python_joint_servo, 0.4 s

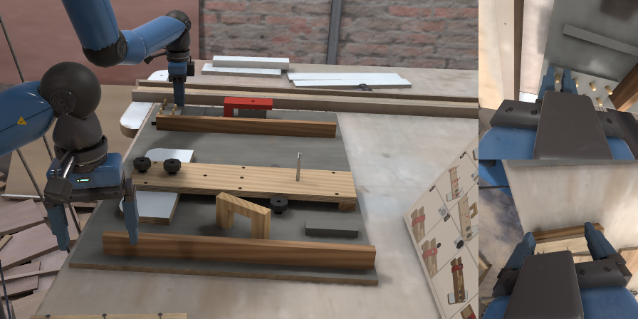R joints -13 -17 133 0 -113 -95, 320 -160 948, 6 1 -100, 95 31 6, 90. L joints 78 15 78 0 -93 -65, 171 657 841, 1 0 -100, 24 -97 0, 16. Torso joints 758. Base. Camera 654 -749 1411, -19 87 -46, 98 22 2
right.servo_j([-0.228, -0.289, 2.317, -0.001, -1.969, -1.658])
right.gripper.move(0.090)
left.servo_j([1.370, 0.266, 1.367, 0.005, -1.631, -1.130])
left.gripper.move(0.016)
torso.move(0.758)
base.move(0.000, 0.000, 0.000)

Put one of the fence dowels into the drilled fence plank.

left.servo_j([1.370, 0.265, 1.380, 0.005, -1.644, -1.130])
left.gripper.move(0.000)
